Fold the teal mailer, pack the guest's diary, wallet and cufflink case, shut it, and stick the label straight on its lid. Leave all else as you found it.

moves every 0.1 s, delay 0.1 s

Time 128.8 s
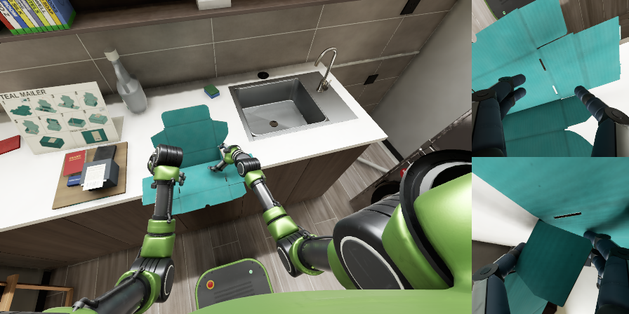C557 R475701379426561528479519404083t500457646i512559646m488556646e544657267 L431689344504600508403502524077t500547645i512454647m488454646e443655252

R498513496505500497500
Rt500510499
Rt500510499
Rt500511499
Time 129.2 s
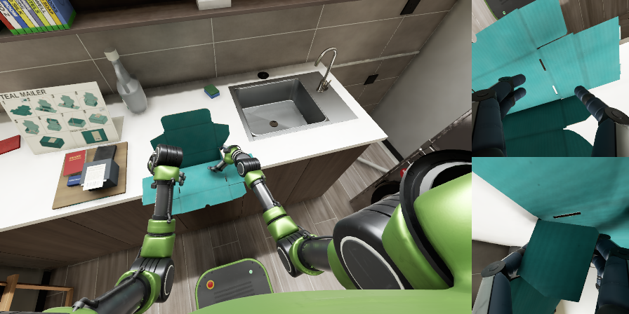C557 R475701378426561528480519404070t500470646i512558646m488556646e544657267 L431689344504600508403502524077t500547645i512454647m488454646e443655252

L499500500
hold
hold
hold
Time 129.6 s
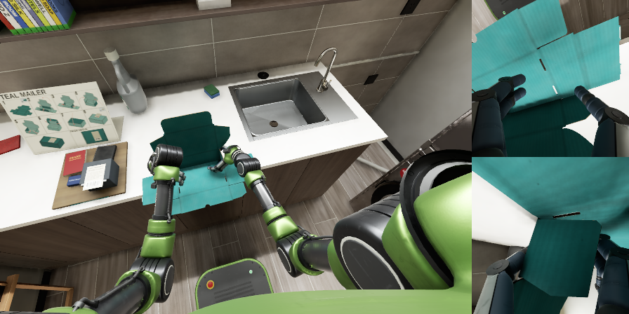C557 R475701378426561527481520404063t500477646i512557646m488556646e544657267 L431689344504600508403502524077t500547645i512454647m488454646e443655252

Rt500502500
Rt500512500
hold
hold
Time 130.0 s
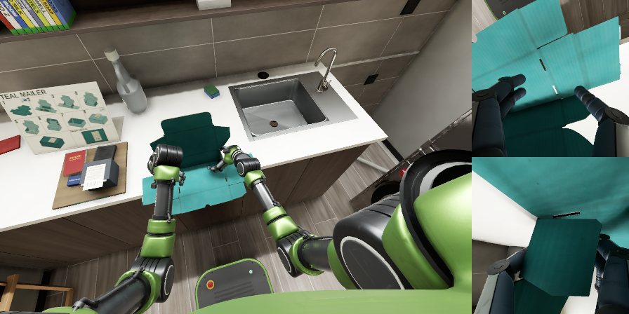C557 R475701378426561527481520404061t500478646i512557646m488556646e544657267 L431689344504600508403502524077t500547645i512454647m488454646e443655252

hold
hold
hold
hold
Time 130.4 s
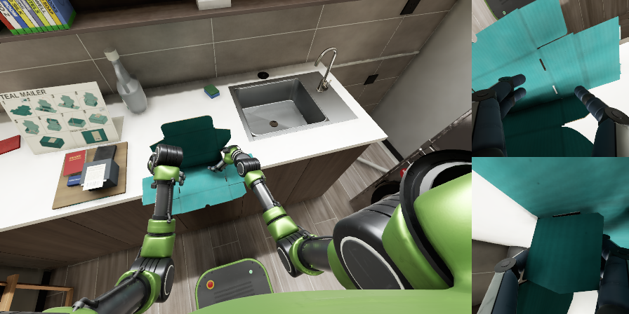C557 R475701378426561527481520404055t500485647i512557646m488556646e544657267 L431689344504600508403502524077t500547645i512454647m488454646e443655252

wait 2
L481504505501496494500t500491500i500508499m500509500
L462506510501491488500t500487500i500511499m500512500
L444505516502487483500t500487500i500512500m500512500
L439501520503486481500t500488500i500512500m500512500
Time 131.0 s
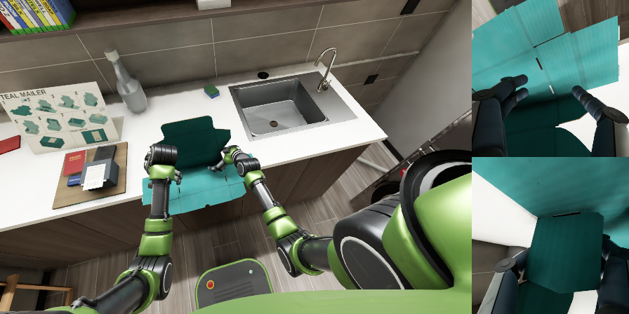C557 R474701378426561527481520404055t500485647i512557646m488556646e544657267 L426690345509599508402507520064t500541645i512459646m488460646e440654254

L439496524503486481500t500488500i500512500m500512500
L442493529503486481500t500490500i500512500m500512500
L449496536503486481500t500497500i500503500m500503500
L458503542503485480500t500489497i500508498m500508498
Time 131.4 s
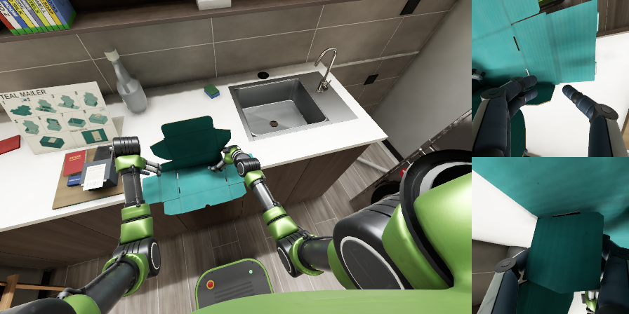C557 R475701378426561527481520404055t500485647i512557646m488556646e544657267 L409689352527595513404527506039t500528645i512471646m488472647e431650264

L478517543503485480500t500499500i500501500m500501500
L498528540502486482500t500492498i500506499m500507499
L518534527502489486500t500503501i500500501m500500501
L528531512502492491500t500497500i500502500m500502500
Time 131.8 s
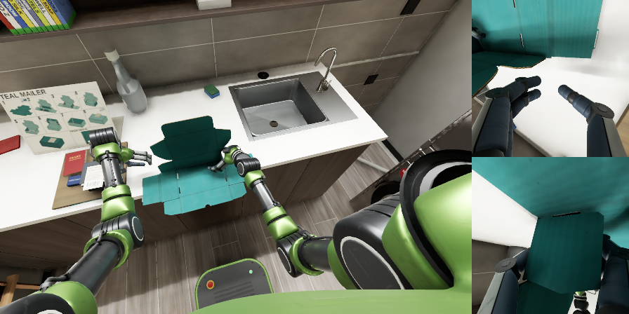C557 R475701378426561527481520404055t500485647i512557646m488556646e544657267 L398693368548584523415551489026t500521644i512478646m488479646e420640278

L527519490501494496500t500504502i500499501m500498501
L519506473500495499500
L516497464500494500500t500503501
L519495462500493500500
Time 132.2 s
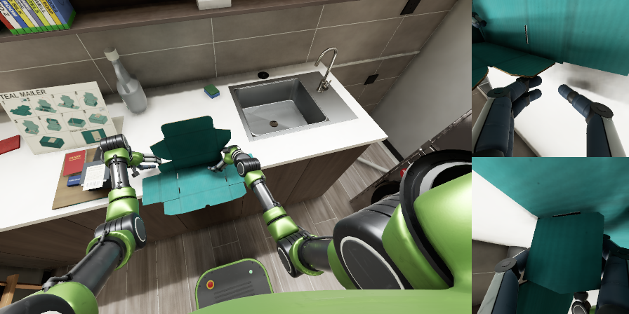C557 R475701378426561527481520404054t500485647i512557646m488556646e544657266 L406700367552580529420558483026t500522645i512478646m488479647e423643274

L526496467500491499500
L531497472500489498500
L536498481500488498500
L539499489501487498500
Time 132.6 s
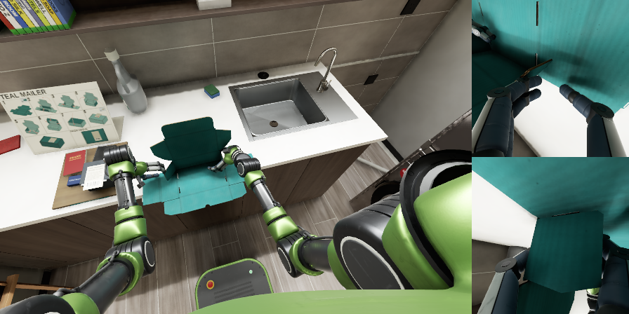C557 R475701378426561527481520404054t500485647i512557646m488556646e544657267 L413699357550580533422558476027t500523646i512479646m488479647e430651261

L540500500501487498500
L539501508501488498500i500499500
L532502515500490498500
L524502519500492498500
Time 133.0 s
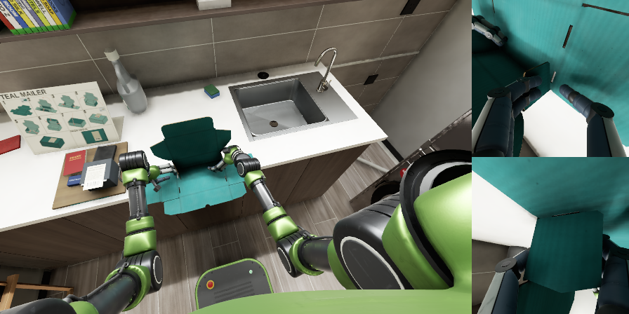C557 R475701378426561527481520404054t500485647i512557646m488556646e544657267 L426698354545579542428560465027t500523646i512479646m488479647e435654255

L517502521500494498500
L514502521500495499500m500498500
L509502515
L504501508500498500500m500497500
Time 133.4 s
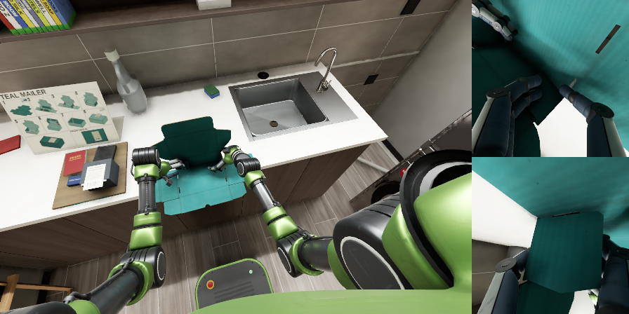C557 R475701378426561527481520404054t500485647i512557646m488556646e544657267 L435699361542578546433561458027t500523646i512478647m488480646e437653258

Lm500496501
L499498500m500495502
L498488495m500494502
L496476490m500494502
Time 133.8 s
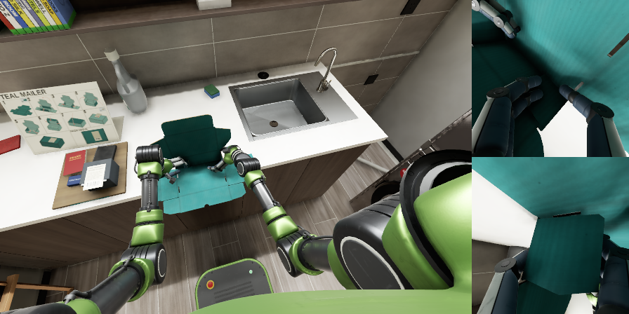C557 R475701378426561527481520404055t500484647i512557646m488556646e544657267 L436699363542578547434561456026t500523646i512478647m488481645e437652259

L495467485m500495501
L494466484m500497501
L496476488
Lm500502500
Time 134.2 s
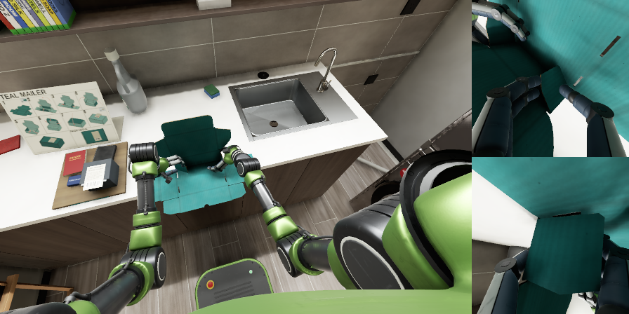C557 R475701378426561527481520404055t500485647i512557646m488556646e544657267 L435690359541578547434561456030t500523646i512478647m488475647e437653257

Lm500503499
Lm500503499
hold
L501500497500500499500t500504500i500496500m500497500
L506498482502501496500t500513500i500488500m500488500
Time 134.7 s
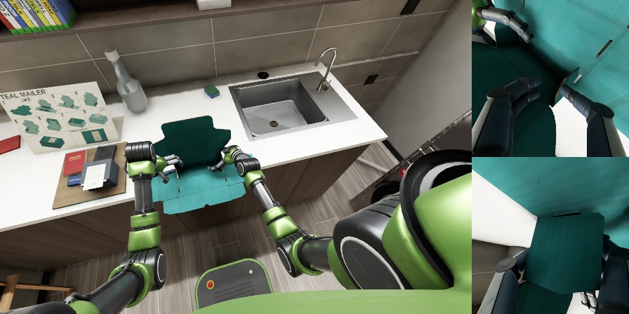C557 R475701378426561528480520404055t500485647i512557646m488556646e544657267 L434687357541578547434561456029t500523646i512478647m488477647e437653256

L512497463504502493500t500514500i500486500m500486500
L516497447506502490500
L517498439507502489500
L514502436508502488500t500502500
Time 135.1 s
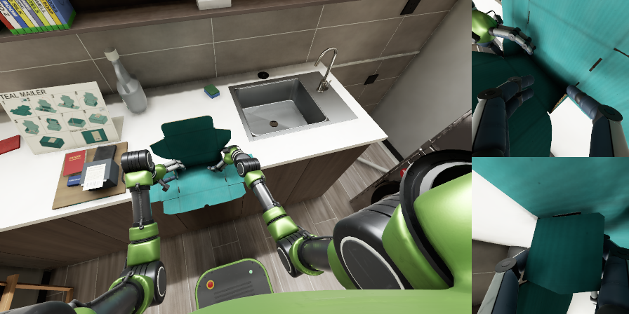C557 R475701378426561527480519404054t500485647i512557646m488556646e544657267 L437686350546575548437566459051t500535646i512467647m488467647e438656245

L510508435508501487500
L505516436508499486500
L499524439508497486500
L491534446509495486500
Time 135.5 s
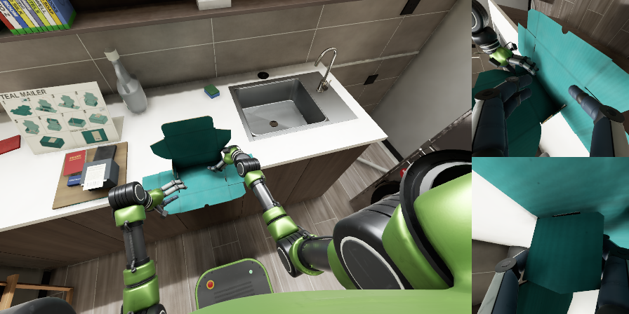C557 R475701378426561528480520404054t500485647i512557646m488556646e544657267 L442687325558561555448579467057t500538646i512464647m488463647e444658221

L483542456510493485500
L473545477511490483500
L466542498512487482500
L465526518510486484500
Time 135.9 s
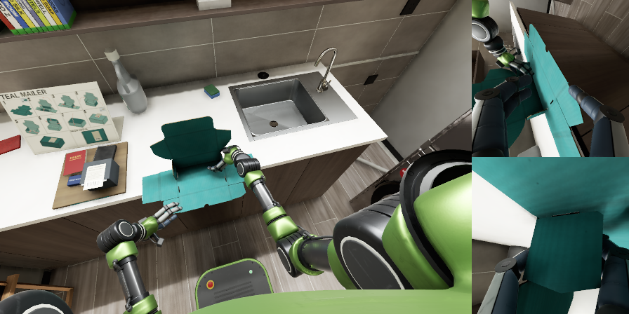C557 R475701379426561528480520404054t500485647i512556647m488556646e544657268 L437700310563542565466590474057t500538646i512464647m488463647e456654207

L470509529507487489500
L482487527499491498500
L495473519491496505500
L507464512489499508500
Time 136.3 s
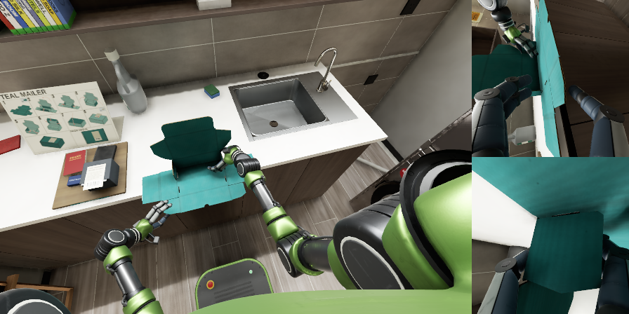C557 R475701378426561528480520404054t500485647i512556646m488556646e544657267 L427705317557527577484596479057t500538646i512464647m488463647e454656215

L514464509490500507500
L521468509
L525474509
L530482509
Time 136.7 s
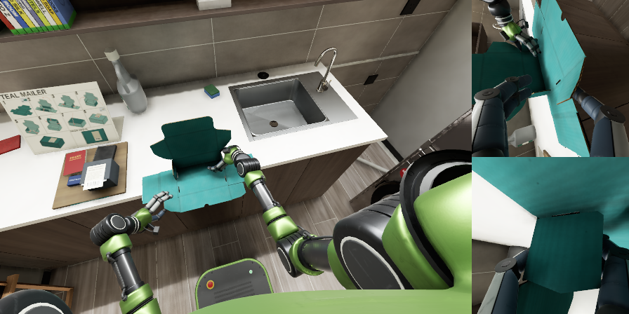C557 R475701378426561528480520404054t500485647i512556646m488556646e544657267 L431693321554540574476591467059t500539646i512464647m488463647e452656213

L534490510t500498499
L535500509
L534510508500500500500
L529517507497500502500
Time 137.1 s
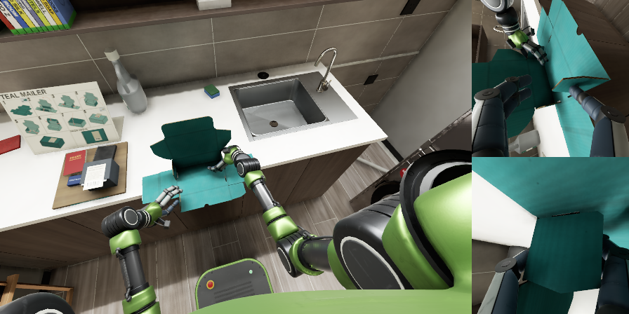C557 R475701378426561528480520404054t500485647i512556646m488556646e544657267 L442688324553541574475591467058t500538645i512464647m488463647e450656210

L524521507493500504500
L518521507490500506500
L513520506488500508500
L508515504491500506500t500501501
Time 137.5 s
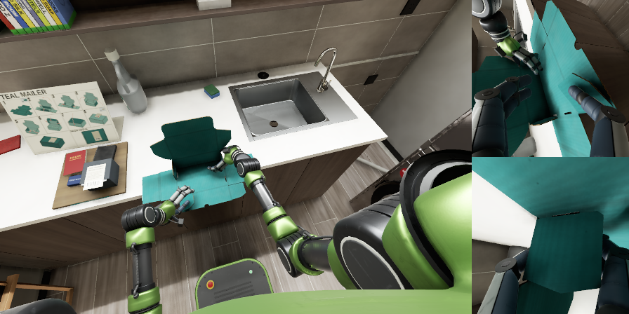C557 R475701378426561528480520404054t500485647i512556646m488556646e544657267 L451694326552548571472588462057t500537645i512464647m488463647e446656209

hold
hold
L500501498
L502500486505500496500t500503501
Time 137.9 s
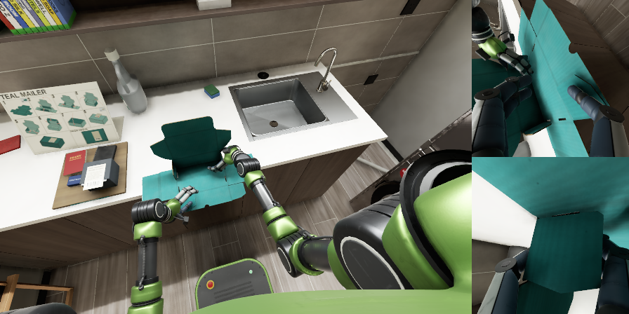C557 R475701378426561528480520404054t500485647i512556646m488556646e544657267 L453698326548556567467583455056t500536645i512464647m488463647e444657212

L504500473509500493500
L505506467511500492500t500504500
L504512471511500493500
L502520487507500495500
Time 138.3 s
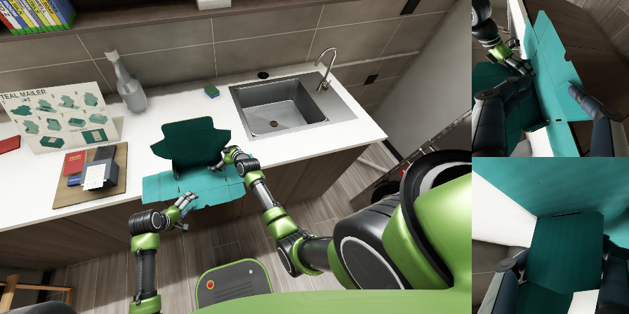C557 R475701378426561528480520404054t500485647i512557646m488556646e544657267 L454698319552548571472588461057t500537646i512464647m488463647e447654202

L499523503504500497500t500502500
L497515518502500498500t500499500
L494502524503500497500
L493486519507500495500
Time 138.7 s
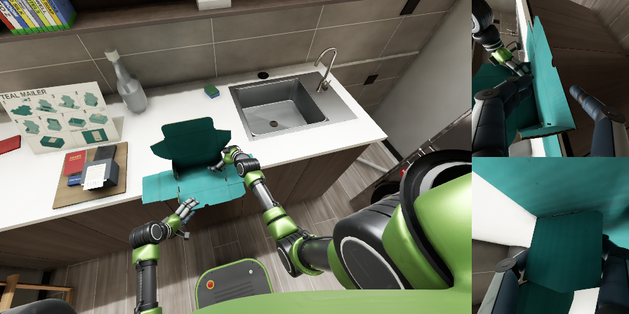C557 R475701379426561528480520404054t500485647i512556647m488556646e544657268 L455705318554540574476592468059t500540646i512464647m488463647e449653200

L494476509510500492500
L495471505511500493500
L495469507508500495500
L494470514505500497500t500496500
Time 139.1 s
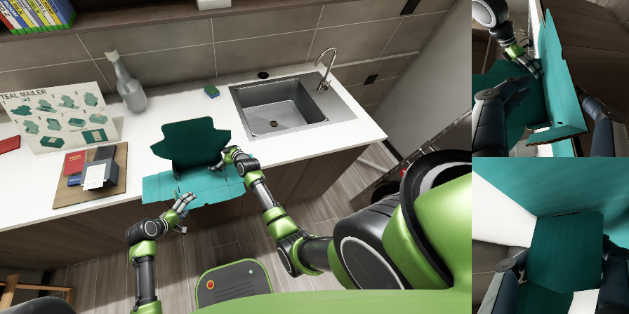C557 R475701378426561528480520404054t500485647i512556646m488556646e544657267 L453698322557529577483596476061t500542646i512464647m488463647e450654202

L493472520504500497500t500493499
L491478525509500494500t500491499
L489483524514500490500t500489499
L488491508513500490500t500489499
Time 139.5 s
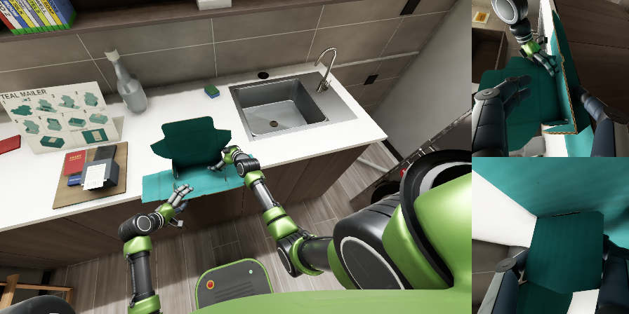C557 R475701379426561528480520404054t500485647i512556647m488556646e544657267 L451689328558521579488598483064t500544645i512464647m488463647e450655206

L489499489507499492500t500489499
L488507475502499495500t500491500
L486513469499499496500
L481518467498500497500
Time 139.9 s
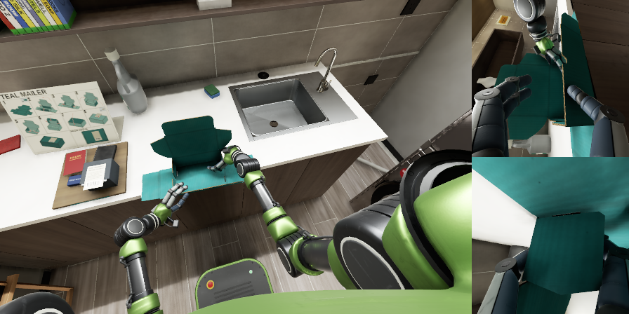C557 R475701379426560529479520404054t500485647i512556647m488556646e544657267 L448686328559507580497600493056t500536645i512464647m488463647e453655206

L479520469498500497500t500499500
L485515479t500501500
L492508490t500503500
Lt500505500
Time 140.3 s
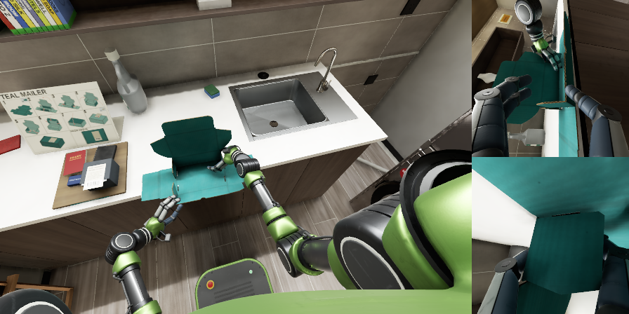C557 R475701379426560529479520404054t500485647i512556647m488556646e544657267 L441692317559506581501600491052t500532645i512464647m488463647e459654206

L500501500t500505500
hold
hold
hold
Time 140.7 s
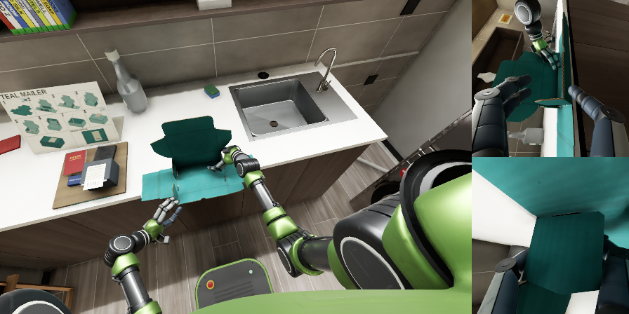C557 R475701379426560529479520404054t500485647i512556647m488556646e544657267 L440693316559506581502600491057t500537645i512464647m488463647e459654206

hold
L501501501
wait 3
L492513499492497489500
L483526499485494478500
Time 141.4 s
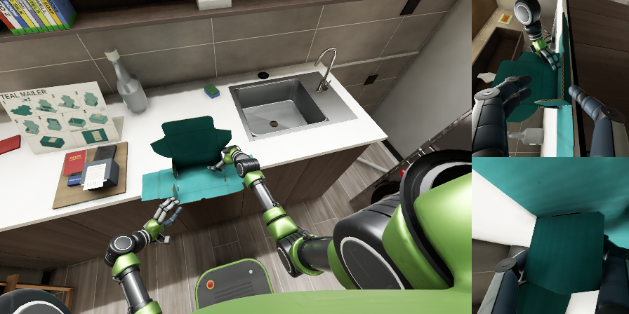C557 R475701379426560529479520404054t500485647i512556647m488556646e544657267 L441693316559507581502600491058t500538645i512464647m488463647e459654206

L475536500479491470500
L472539503476490467500
L473539506475490467500
L475538508475490466500
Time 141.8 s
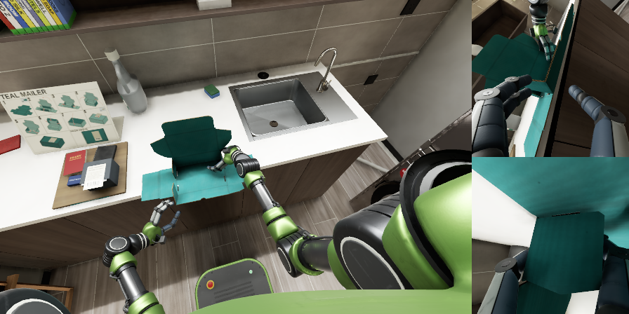C557 R475701379426560529479520404054t500485647i512556647m488556646e544657267 L434703315554507584532591472058t500538645i512464647m488463647e455656215

L478536510475490466500
L481533512476490466500
L483526515476491467500
L484519517476491468500
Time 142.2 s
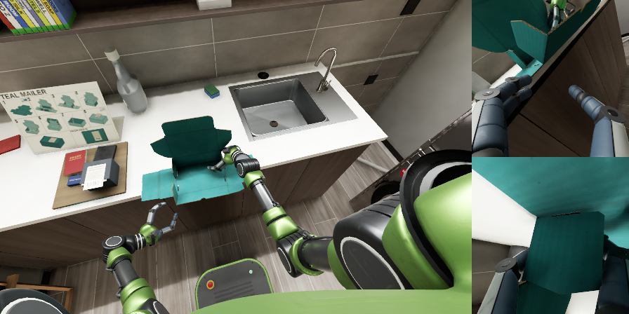C557 R475701379426560529479520404054t500485647i512556647m488556646e544657267 L426716319547512587568559456058t500538645i512464647m488463647e443658227

L483507522477491470500
L484496524480492473500
L489482520486495483500
L495473512493499493500
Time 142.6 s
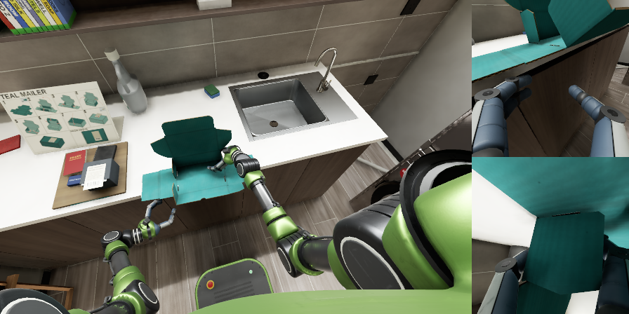C557 R475701379426560529479520404054t500485647i512556647m488556646e544657267 L421720324543519588585522453058t500538645i512464647m488463647e433657237

L501467506498502501500
L505466503499504506500
L513470502496507514500i500499500
L521474502493508521500
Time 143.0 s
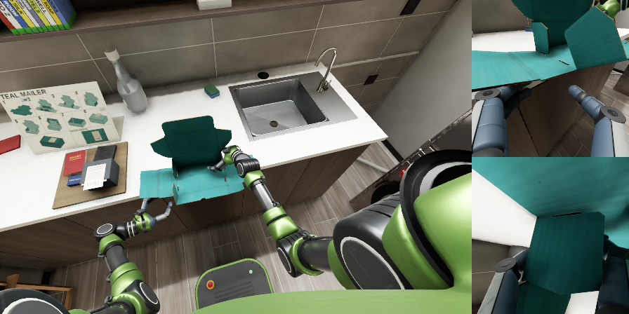C557 R475701379426560528479520404054t500485647i512556647m488556646e544657267 L419712329544523587588510453058t500538645i512464647m488463647e435657235

L529482504489505523500
L531487506489499519500
L526484507491493511500i500502500
L517478507496488505500i500503500
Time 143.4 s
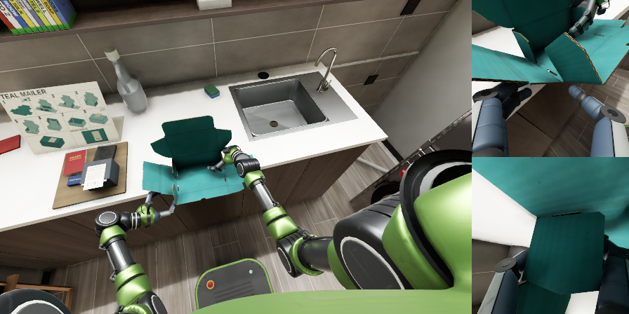C557 R475701379426560528479520404054t500485647i512556647m488556646e545657267 L426704329543541580580524445059t500538645i512461647m488463647e442658228

L510472508500485507500
L507471508503484513500i500503500
L507473508505484522500i500503500
L508476508507486529500t500496500i500502500m500502500
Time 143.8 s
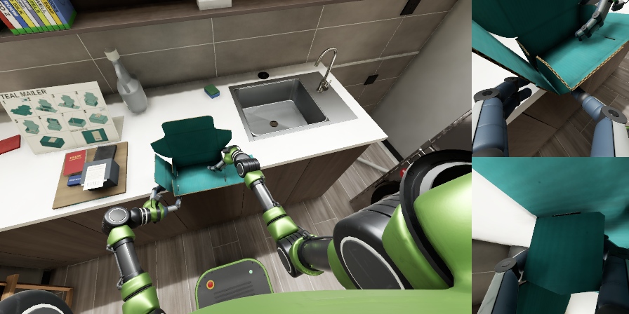C557 R475701379426560528479520404054t500485647i512556647m488556646e544657267 L431696331523550583585532457061t500540645i512462647m488463647e448657219

L508480507510494532500t500492499i500504499m500505499
L508483507511503533500
L508488508507510534500t500493500i500502500
L509492509500513534500t500496500m500501500
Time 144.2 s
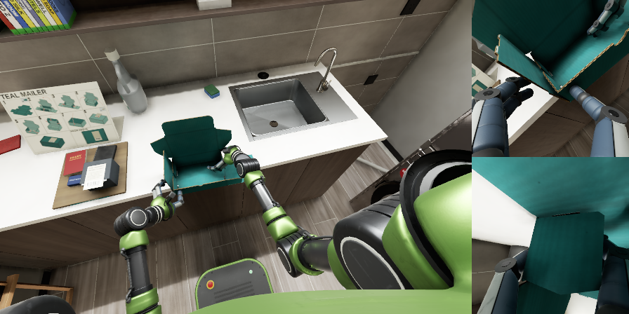C557 R474701379426560529479520404054t500485647i512555647m488556646e544657268 L433689333498545589571563469056t500539645i512465646m488467646e449655208

L510496509493512534500t500496500i500502500
L511498510488512533500i500502500
L511501510486513532500t500498500i500501500
L511505509485515531500
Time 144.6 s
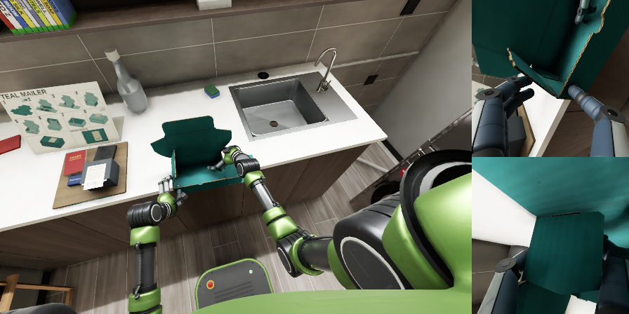C557 R475701379426560529479520404054t500485647i512555647m488556646e544657268 L437686335493547588536583458053t500537645i512465646m488468646e444656209

L510510508485518530500m500499500
L509514507484520529500t500500501
L507518506482521527500
L504519505481521526500i500501500
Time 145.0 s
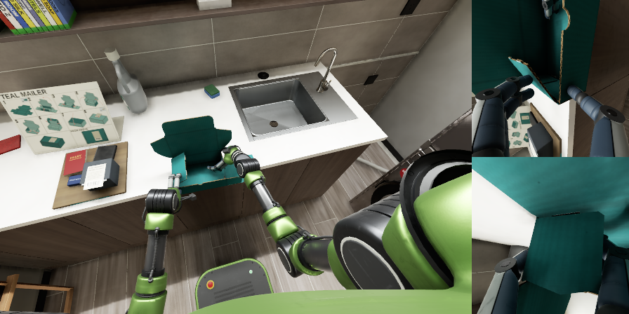C557 R475701379426560529479520404054t500485647i512555647m488556646e544657268 L440688337491557582501582443053t500536645i512465646m488467646e442657218

L498518501484522524500i500501500
L492514497489523522500
L487511498496525519500
L486508504500526518500
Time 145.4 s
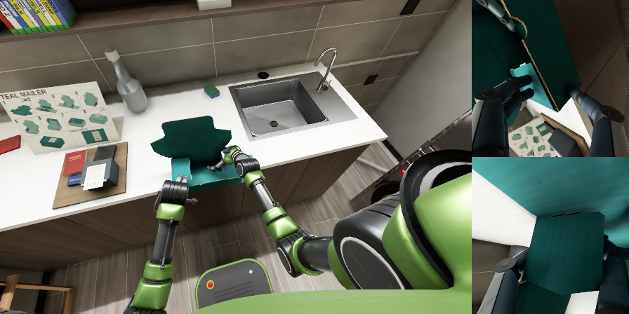C557 R474701379425560529479520404054t500485647i512556647m488556646e544657267 L441693337492569572459563434055t500537646i512463647m488467646e441658224

L490508512498521517500
L496508518493514515500
L500506517493507511500
hold
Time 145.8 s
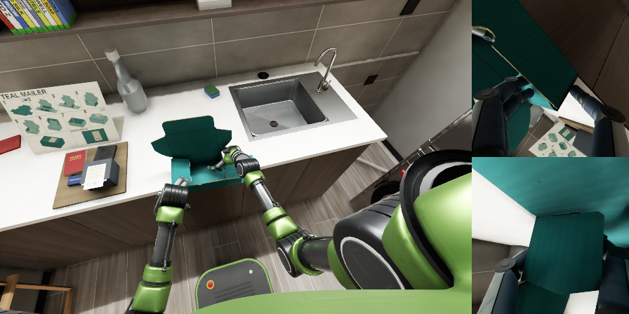C557 R475701379426560529479520404054t500484647i512554647m488556646e544657268 L438695339496570572433551447058t500539646i512463647m488467646e442658224

L501504504i500502500
R501513497
hold
L500504502498501500500t500495499i500503500m500501500
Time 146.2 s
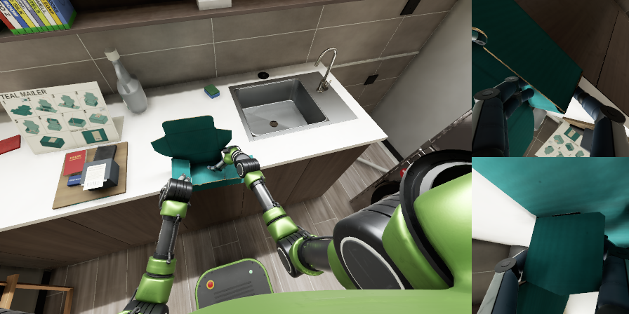C557 R475701379425560529479520404054t500484647i512555647m488556646e544657267 L438696341494572569429546447058t500540646i512463646m488467646e442658227

L499506505494506500500t500487497i500509499m500507499
L497508508489512499500t500485497i500511499m500508499
L496510511486517499500t500485498m500507499
L496510512484519499500t500486498i500510499m500507499
